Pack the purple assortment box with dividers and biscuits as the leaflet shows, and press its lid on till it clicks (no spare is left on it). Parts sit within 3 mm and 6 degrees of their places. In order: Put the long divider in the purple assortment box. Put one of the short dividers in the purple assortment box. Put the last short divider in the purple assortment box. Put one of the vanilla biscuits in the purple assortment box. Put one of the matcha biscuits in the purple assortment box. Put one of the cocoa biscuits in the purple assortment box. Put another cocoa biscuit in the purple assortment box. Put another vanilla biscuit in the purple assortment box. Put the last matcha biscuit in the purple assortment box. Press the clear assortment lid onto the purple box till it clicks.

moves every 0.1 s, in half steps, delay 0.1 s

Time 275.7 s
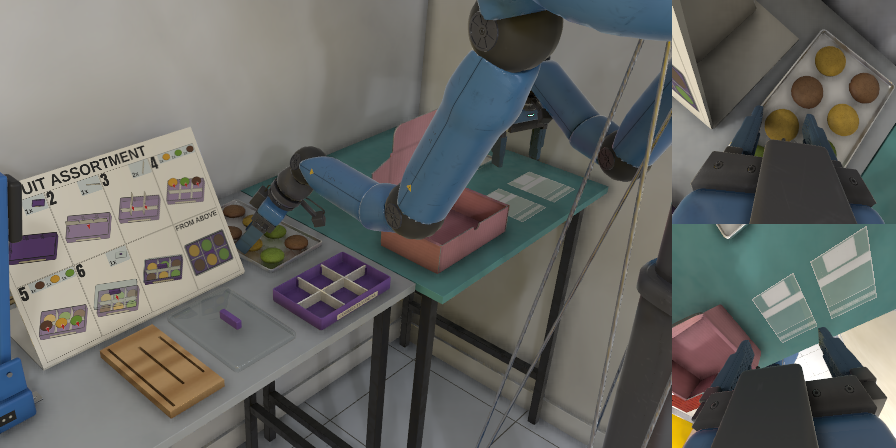C530 R605684641500600500589500545094e639646565 L458709590444581513523500597058e538647511

hold
hold
hold
L502498496500500500497
hold
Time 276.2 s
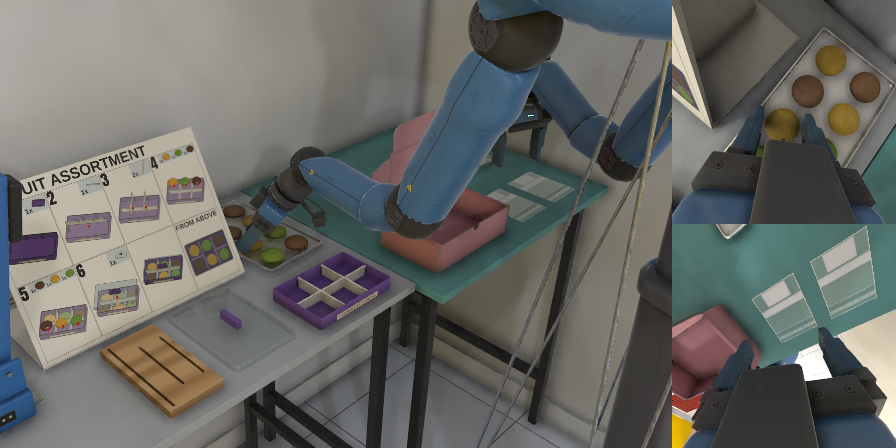C530 R605684641500600500589500545094e639646565 L458709590444582513523501597052e538647512

L500496496502500500497
hold
L500498498500500500497
hold
L502498496
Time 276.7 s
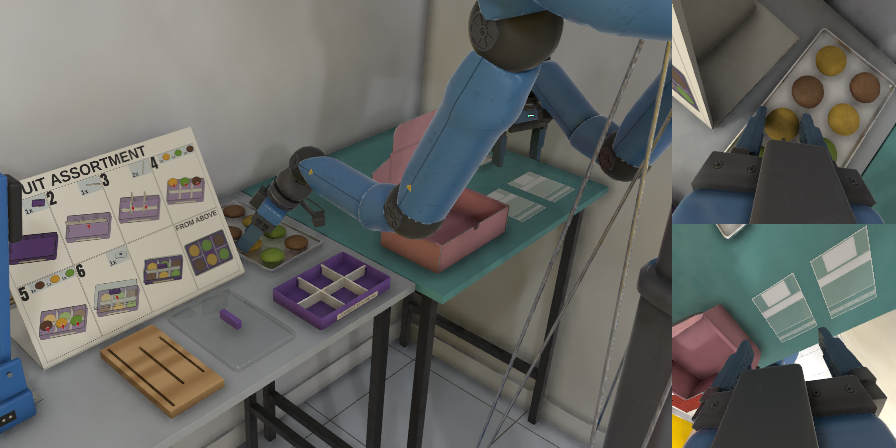C530 R605684641500600500589500545094e639646565 L458709590444582513523500597049e538646512

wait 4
L502498498
hold
L502496498
hold
hold
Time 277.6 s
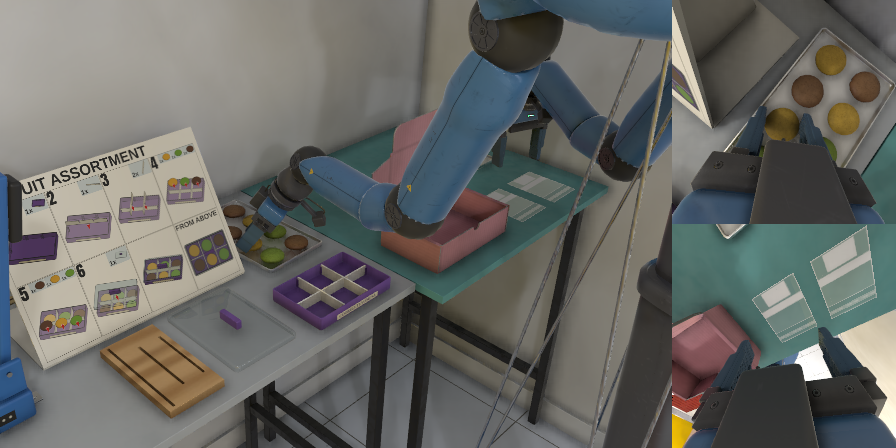C530 R605684641500600500589500545094e639646565 L458709590444582513523500597049e538646512

L500498498
L500496498
L502484496
L504470492
L510460482500498500500
L519458463500494500500
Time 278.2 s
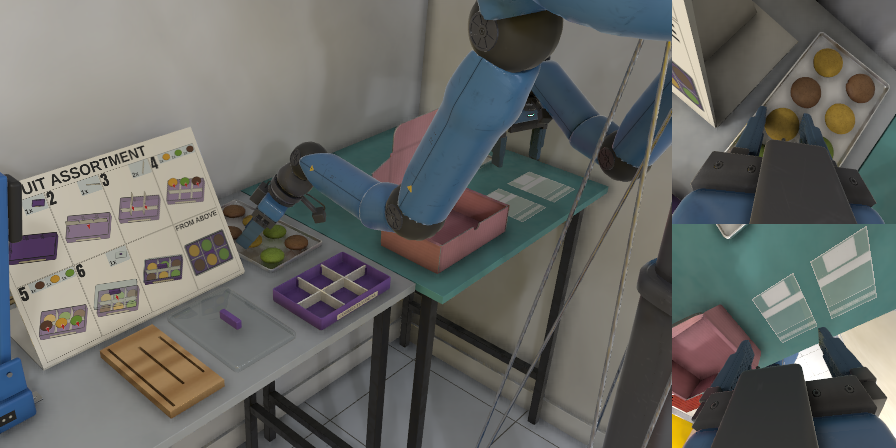C530 R605684641500600500589500545094e639646565 L459705589444582513523500597049e539648510

L534468439500490500500
L546484417500488500500
L549496407500486500500
L549504405500486500500
L551508405500486502500
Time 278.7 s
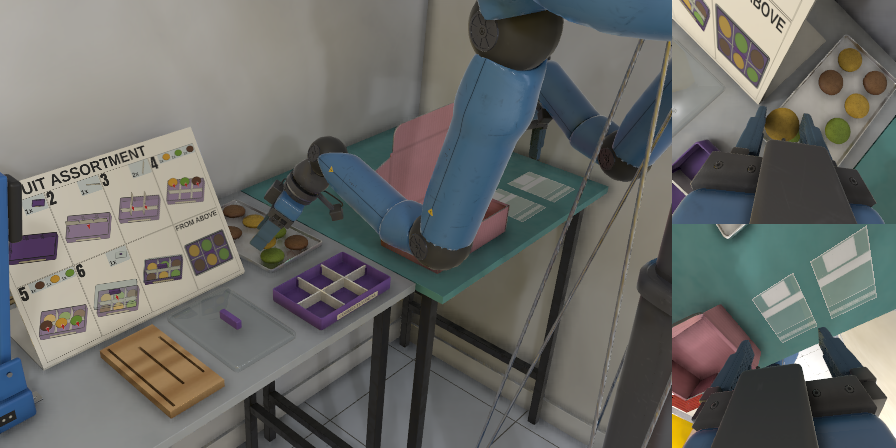C530 R605684641500600500589500545094e639646565 L469698570443582508513500599049e551654492

L551508403500484500500
L549508407500486500500
L546506413500486500500
L534506435498490500500
L523504457498494500500
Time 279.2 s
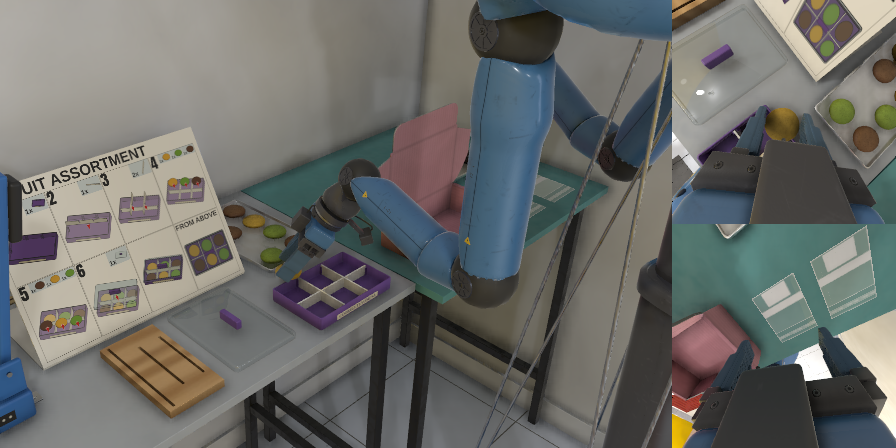C530 R605684641500600500589500545094e639645565 L482700546443582500500500600049e563655474

L511504480
L504504492
hold
hold
hold
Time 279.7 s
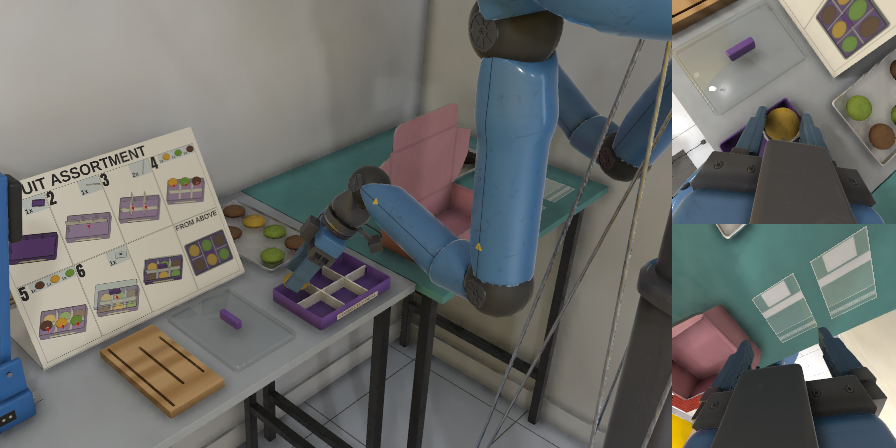C530 R605684641500600500589500545094e639645565 L484700543443582499499501600049e564655472

hold
hold
L502502496
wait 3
L500514498502500500500
L500524498
L500526498502498500500
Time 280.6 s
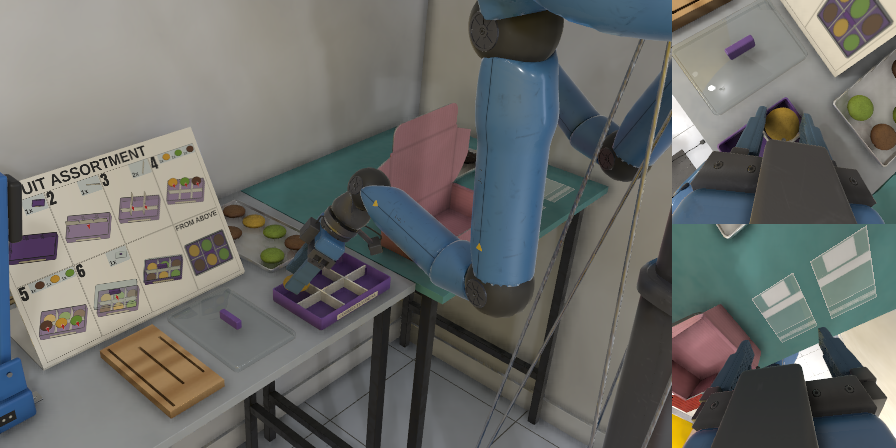C530 R605684641500600500589500545094e639646565 L484702543443582499499500600049e565655472

L500522498
hold
L502506496
hold
L502502496
L502502496500500500503
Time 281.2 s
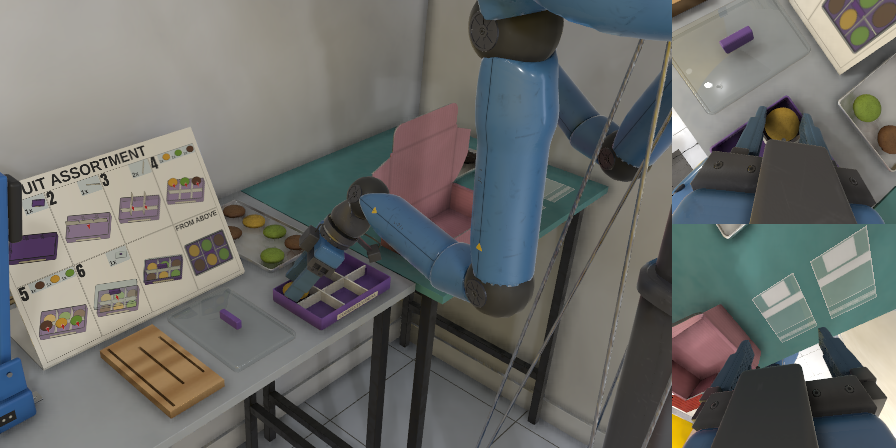C530 R605684641500600500589500545094e639645565 L484705543443582499498499600049e565655472

hold
hold
hold
hold
hold
hold
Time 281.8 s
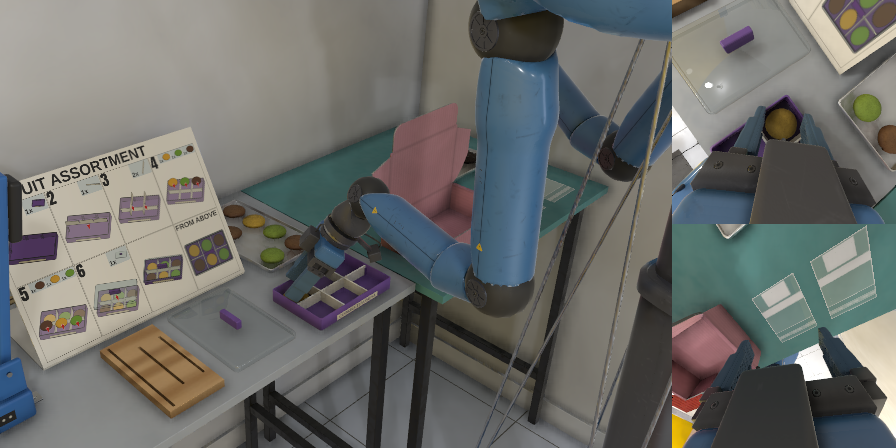C530 R605684641500600500589500545094e639645565 L484705543443582499498499600052e565655472

L502490498
L500476498
L496472508
L491474522500500500506
L481484549500498500500
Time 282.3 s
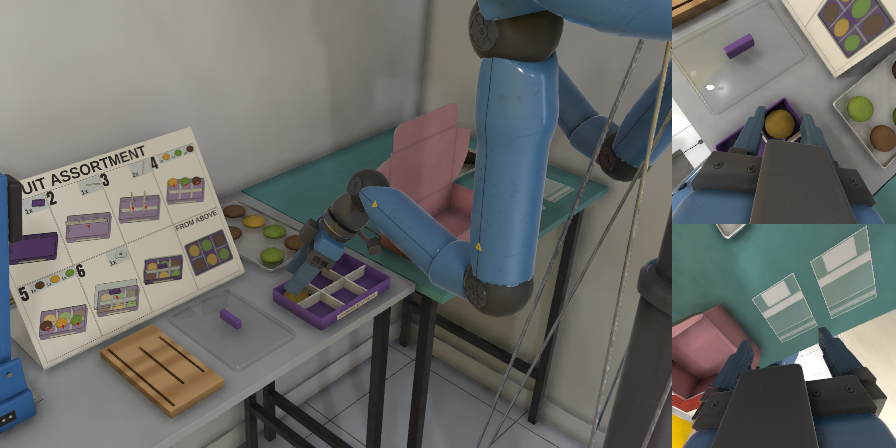C530 R605684641500600500589500545094e639646565 L483700544443582499498499600052e563656474

L470494573
L466502587500496500500
L466506589
L466508587500498500500
L470506579500498500500
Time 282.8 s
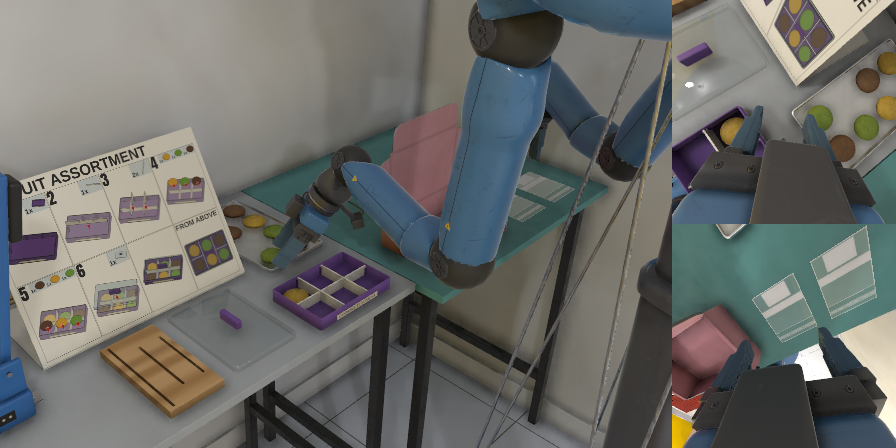C530 R605684641500600500589500545094e639646565 L475700566443582497495500600058e550653496

L480504559500498500500
L487502534
L494502514
hold
hold
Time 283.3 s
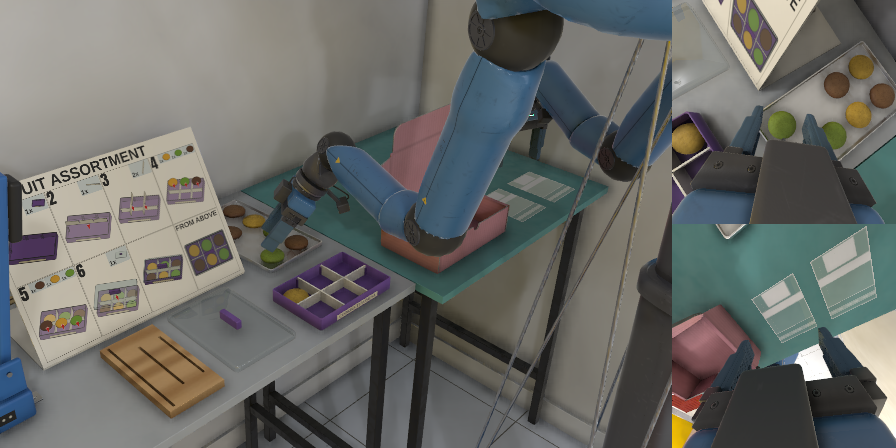C530 R605684641500600500589500545094e639646565 L470701578443582496494500600058e545650505

L502520498502498500500
L502538502
L504542500
L504534498
L502520496
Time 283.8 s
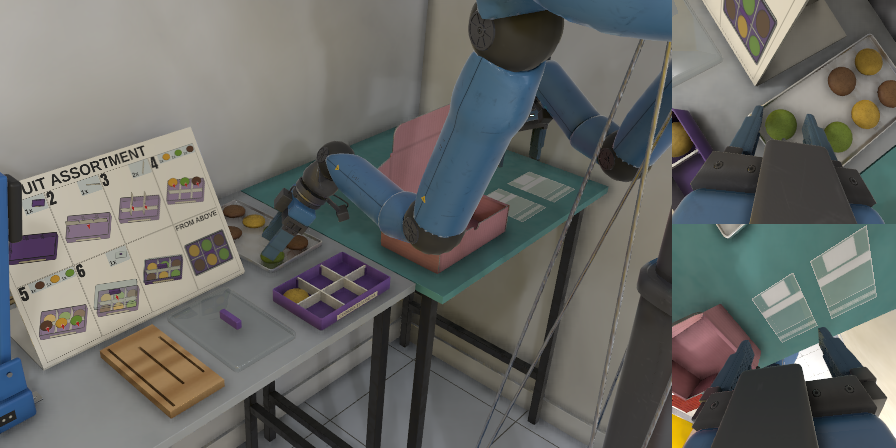C530 R605684641500600500589500545094e639646565 L470708579443582496493500600058e545650506

hold
L502500496
L502500496500500500497
L502500498500500500496
hold
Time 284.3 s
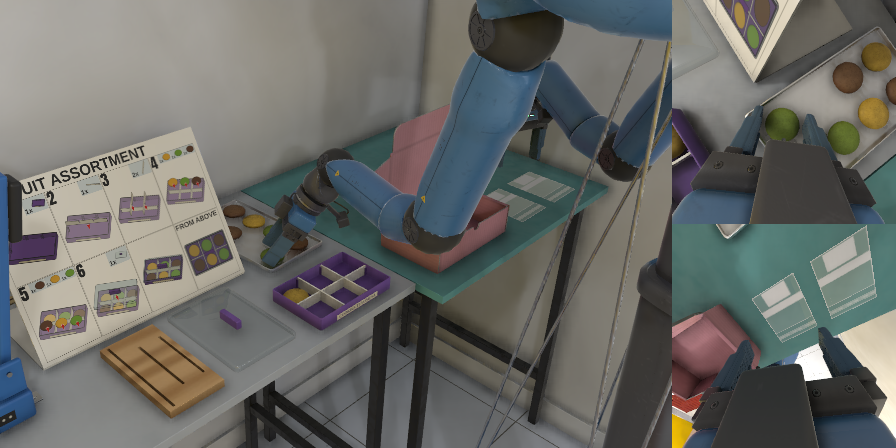C530 R605684641500600500589500545094e639646565 L470709579443582496493500600056e545650506

hold
L502500496500500500497
hold
L502500496500500502497
hold
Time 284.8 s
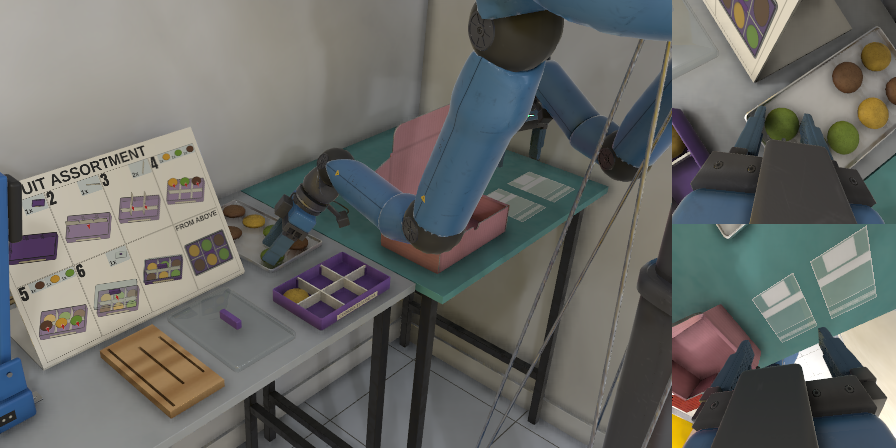C530 R605684641500600500589500545094e639646565 L470709579443582496493500600050e545650506

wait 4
L500500498
hold
hold
hold
L502482496
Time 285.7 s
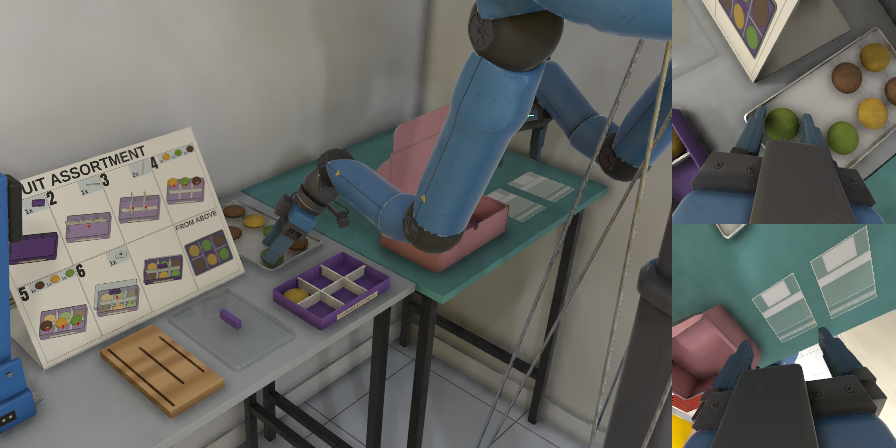C530 R605684641500600500589500545094e639646565 L470709579442582496493500600050e545650506

L506466492
L519458479500502500500
L537460463
L558474440500504500500
L574490424500504500500
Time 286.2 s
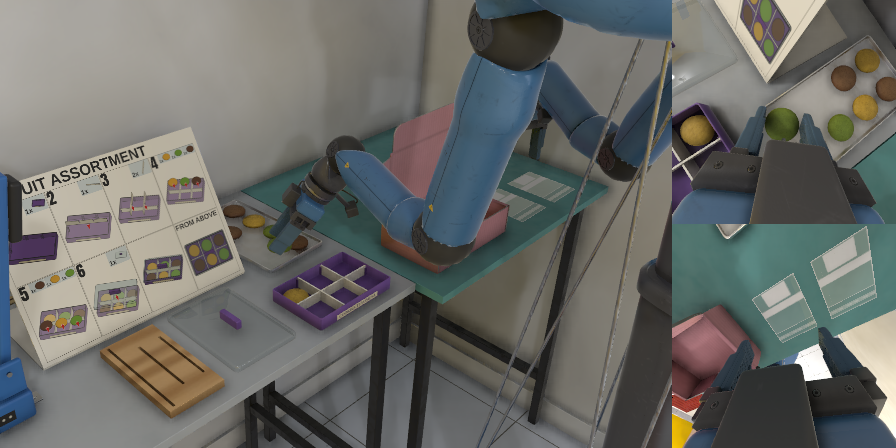C530 R605684641500600500589500545094e639646565 L478699571442582497495500600050e551653496

L578502420500504500500
L574508422500504500500
L558508440498504500500
L539506461
L519506479
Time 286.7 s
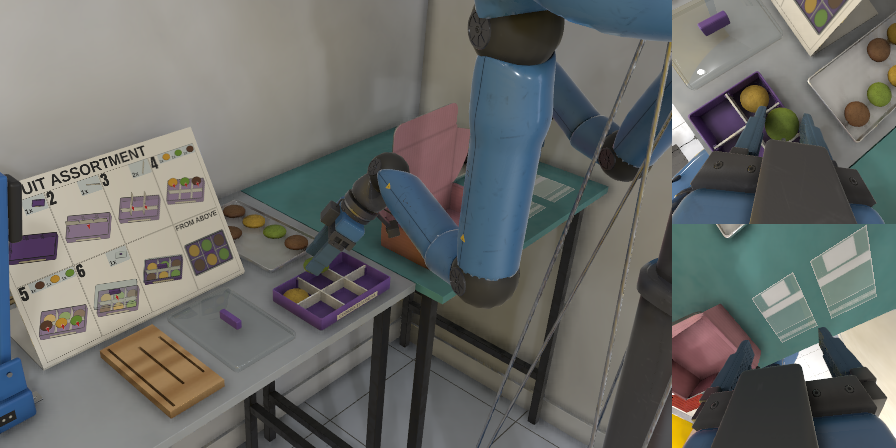C530 R606684641500600500589500545094e639645565 L495700554442582499499500600050e561656476

hold
hold
hold
L500512500
L500522500502500498500
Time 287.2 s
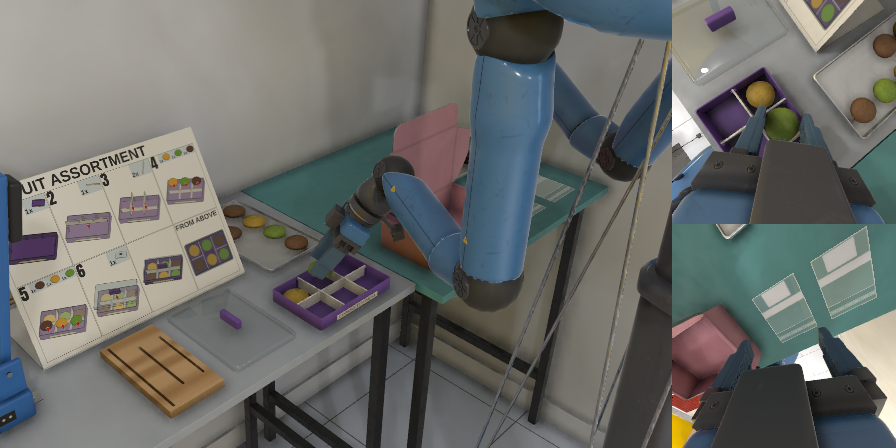C530 R605684641500600500589500545094e639645565 L495701554442582499498500600050e561656476

L500524500
L500522498
L502514498
hold
hold
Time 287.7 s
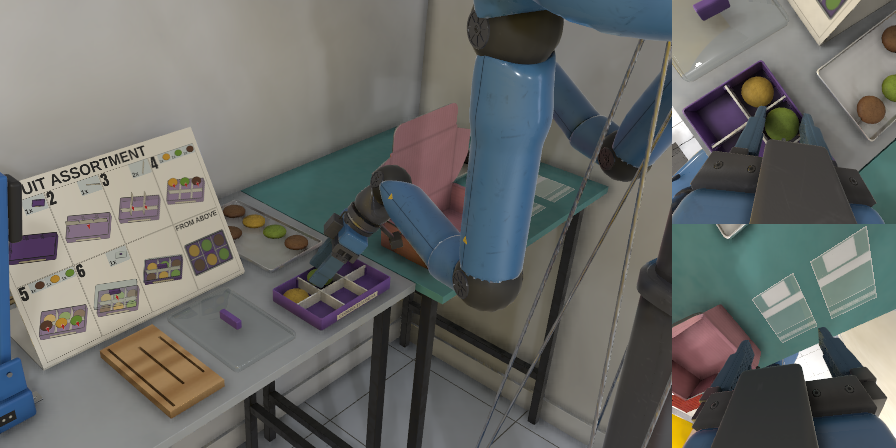C530 R605684641500600500589500545094e639646565 L495705554443582499498500600050e561656476

hold
L502500496500500502503
hold
L502502498
hold
hold
